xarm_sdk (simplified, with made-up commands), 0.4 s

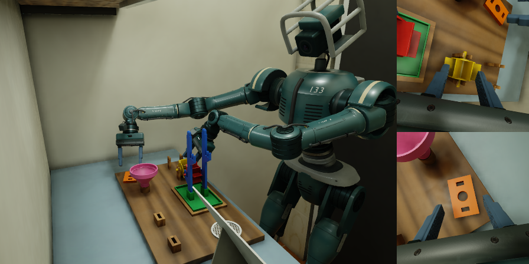R 600 -427 76, 25 46 -85, 88 -47 0, 68. L 423 -260 109, 37 -41 -84, -13 -91 39, 46. Base. Camera 995 648 588, -53 -78 -32, -83 56 0
right.set_servo_cartesian([600.3, -427.3, 76.3, 179.7, -31.7, 62.0])
right.set_gripper_position(522)
left.set_servo_cartesian([423.4, -260.2, 109.0, 155.0, -22.9, 2.0])
left.set_gripper_position(357)
base.move(0.0, 0.0, 0.0)

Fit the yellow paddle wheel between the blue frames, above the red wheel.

right.set_servo_cartesian([600.2, -427.1, 76.5, 179.7, -31.7, 62.0])
left.set_servo_cartesian([428.5, -265.3, 98.6, 154.9, -22.9, 2.0])
base.move(-0.1, -0.1, 0.0)
